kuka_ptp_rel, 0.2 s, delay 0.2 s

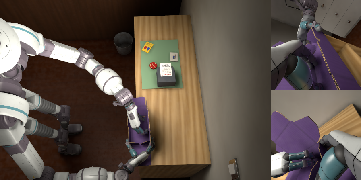R joints 25 30 -4 86 106 -54 2, 673 -225 840, -4 97 -23, 100 4 -3, 119, tips 21 -14 149, 29 133 150, 6 132 152. L joints 51 17 -50 98 35 -54 -44, 700 -127 824, 54 -2 -84, -7 100 -7, 55, tips 20 -20 153, 30 -96 155, 6 -96 155. Torso joints 504. Base. Camera 687 -597 2393, -2 42 -91, 100 -2 -3

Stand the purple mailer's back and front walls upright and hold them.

R: PTP_REL {A1 0.31, A2 0.07, A3 -0.11, A4 -0.24, A5 -0.03, A6 -0.14, A7 0.25}
R: GRIP(105.4)
R: SET_thumb({thumb_x 0.2, thumb_y 2.2, thumb_z 1.2})
R: SET_index({index_x 0.1, index_y -1.2, index_z 1.1})
R: SET_middle({middle_x 0.0, middle_y -3.1, middle_z 1.5})
L: PTP_REL {A1 0.02, A2 -0.01, A3 0.00, A4 -0.08, A5 0.06, A6 0.03, A7 -0.04}
L: GRIP(62.0)
